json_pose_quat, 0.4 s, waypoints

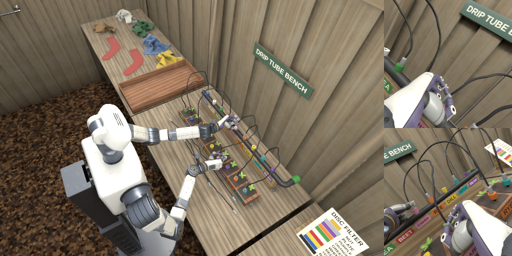R 599 20 920, 74 60 -30, 65 -75 12, 0, tips 20 36 106, 19 57 108, 7 45 63, -10 44 55, -22 42 51. L 778 98 1005, 74 -63 -23, -66 -74 -12, 1, tips 21 -35 105, 20 -56 107, 7 -46 62, -10 -44 55, -22 -42 50. Base. Camera 83 -585 2204, 28 53 -80, 88 -48 -1
{"right": {"position": [0.599, 0.020, 0.920], "rotation": [0.160, -0.742, -0.318, -0.567], "gripper": 0.000, "thumb": [0.020, 0.036, 0.106], "index": [0.019, 0.057, 0.108], "middle": [0.007, 0.045, 0.063], "ring": [-0.010, 0.044, 0.055], "little": [-0.022, 0.042, 0.051]}, "left": {"position": [0.778, 0.098, 1.005], "rotation": [0.176, 0.718, -0.315, 0.595], "gripper": 0.001, "thumb": [0.021, -0.035, 0.105], "index": [0.020, -0.056, 0.107], "middle": [0.007, -0.046, 0.062], "ring": [-0.010, -0.044, 0.055], "little": [-0.022, -0.042, 0.050]}, "base": [0.000, 0.000, 0.000]}

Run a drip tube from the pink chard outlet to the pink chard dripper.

{"right": {"position": [0.599, 0.020, 0.910], "rotation": [0.161, -0.745, -0.318, -0.563], "thumb": [0.018, 0.060, 0.089], "index": [0.025, 0.031, 0.085], "ring": [-0.010, 0.043, 0.055], "little": [-0.022, 0.042, 0.050]}, "left": {"position": [0.778, 0.096, 0.987], "rotation": [0.177, 0.721, -0.314, 0.592], "gripper": 0.000, "thumb": [0.022, -0.059, 0.089], "index": [0.024, -0.034, 0.089], "middle": [0.007, -0.045, 0.063], "ring": [-0.010, -0.044, 0.056], "little": [-0.022, -0.043, 0.049]}}
